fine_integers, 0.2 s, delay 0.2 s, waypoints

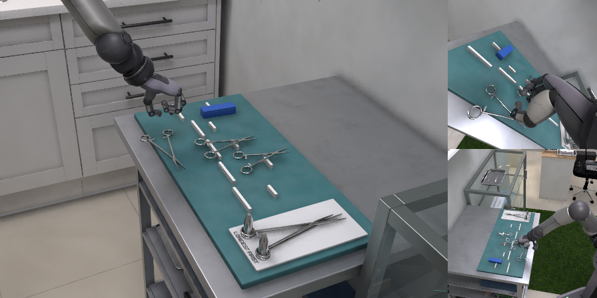R 435 -306 90, 0 0 -100, 78 -62 0, 6, tips 14 26 90, 15 53 91, 5 36 62, -9 34 55. Base. Camera -310 -969 664, 69 47 -55, 58 -81 3
43522,-30650,8973,-28249,-13671,-10,621,1418,2584,9021,1518,5296,9120,544,3634,6237,-861,3399,5496,0,0,0

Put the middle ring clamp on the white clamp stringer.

44162,-31036,8491,-28193,-13711,92,651,1365,2590,9006,1481,5357,9125,543,3694,6195,-861,3369,5415,100,-236,10
